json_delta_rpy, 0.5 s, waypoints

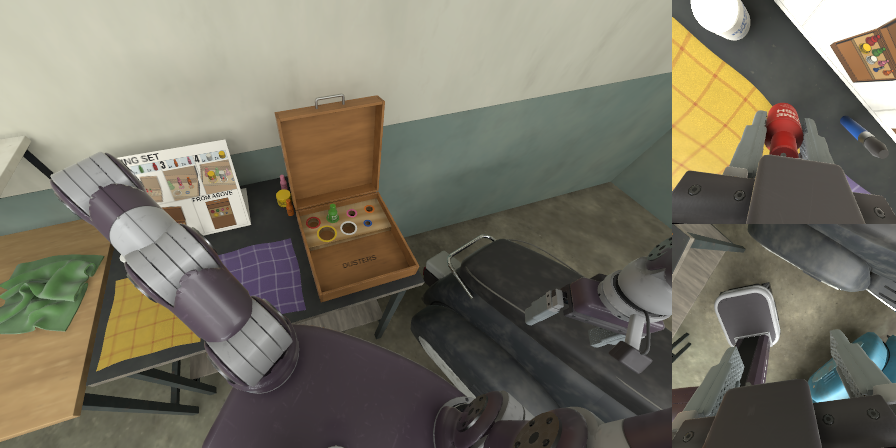R 282 -301 304, 0 0 -100, 0 -100 0, 94. L 218 669 81, 5 17 -98, 95 -31 0, 37. Base. Head 21 54. Camera 9 29 797, 55 21 -81, 36 -93 0

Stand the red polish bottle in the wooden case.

{"right": {"position": {"x": 0.2, "y": -0.2, "z": 0.0}, "rotation": {"roll": 0.1, "pitch": -0.1, "yaw": 0.0}}, "left": {"position": {"x": 83.9, "y": -169.9, "z": 28.9}, "rotation": {"roll": -1.9, "pitch": 0.9, "yaw": -14.9}, "grip": 0.33}, "base": {"forward": 0.0, "left": -0.1, "turn_left": 0.0}}
